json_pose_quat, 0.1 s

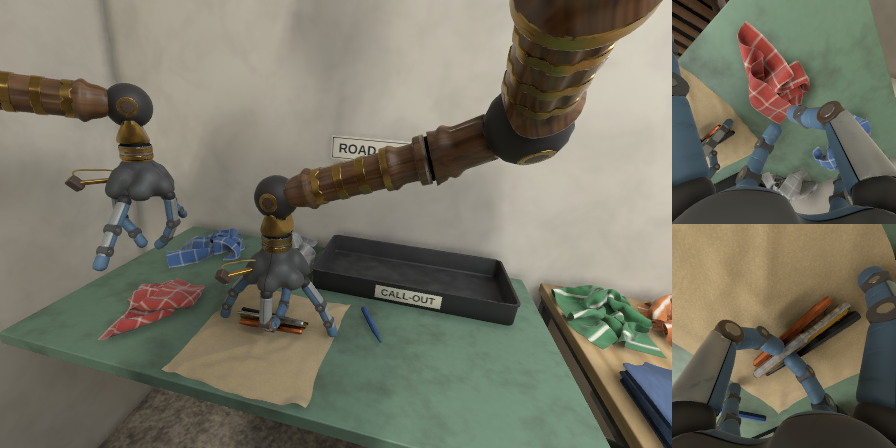R 510 57 17, 0 0 -100, 100 7 0, 9, tips 0 -14 163, 121 0 174, 0 15 162, -121 0 175. L 509 360 158, 0 -1 -100, -18 98 0, 18, tips 0 19 179, 146 0 158, 0 -19 179, -143 0 160. Base. Camera -42 -196 485, 90 22 -36, 26 -96 6
{"right": {"position": [0.510, 0.057, 0.017], "rotation": [0.001, 0.680, 0.733, 0.002], "gripper": 0.009, "thumb": [0.000, -0.014, 0.163], "index": [0.121, 0.000, 0.174], "middle": [0.000, 0.015, 0.162], "ring": [-0.121, 0.000, 0.175]}, "left": {"position": [0.509, 0.360, 0.158], "rotation": [0.002, 0.089, -0.996, 0.003], "gripper": 0.018, "thumb": [0.000, 0.019, 0.179], "index": [0.146, 0.000, 0.158], "middle": [0.000, -0.019, 0.179], "ring": [-0.143, 0.000, 0.160]}, "base": [0.000, 0.000, 0.000]}

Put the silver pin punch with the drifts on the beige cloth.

{"right": {"position": [0.510, 0.056, 0.017], "gripper": 0.008, "ring": [-0.122, 0.000, 0.175]}, "left": {"thumb": [0.000, 0.018, 0.178], "index": [0.145, 0.000, 0.158], "ring": [-0.146, 0.000, 0.157]}}
